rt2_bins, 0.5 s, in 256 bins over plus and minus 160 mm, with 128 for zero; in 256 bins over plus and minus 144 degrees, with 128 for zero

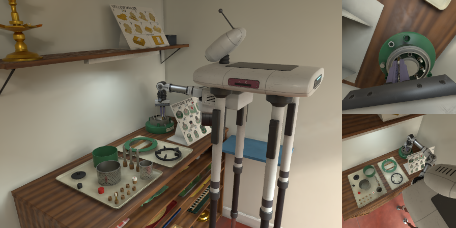R 772 -238 993, -1 2 -100, 75 66 0, 6. Base. Camera -401 1225 1613, 57 -76 -31, -80 -59 -2

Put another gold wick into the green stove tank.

0 128 128 108 128 128 128 255 128 128 128
